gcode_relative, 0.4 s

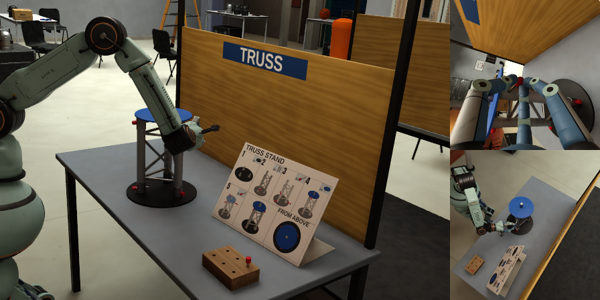R 536 -206 994, 80 56 -22, -25 -3 -97, 6, tips 0 -22 146, 5 2 148, -5 1 147. Base. Camera -548 -1309 1484, 70 63 -33, 68 -73 6

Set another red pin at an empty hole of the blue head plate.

G91 G1 X-0.7 Y13.4 Z0.9 A0.0 B0.0 C0.0 S14.7
